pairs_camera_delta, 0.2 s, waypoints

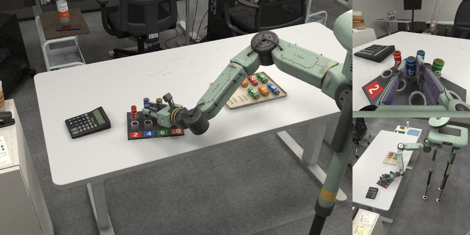R -101 -30 1512, -69 -18 70, 70 -44 56, 21. Base. Camera 956, -1 -80 -61

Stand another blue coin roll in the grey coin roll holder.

rotation rx=+0.1 ry=+0.0 rz=+0.0 grip=+12 | base forward=+0 left=+0 turn_left=+0.0
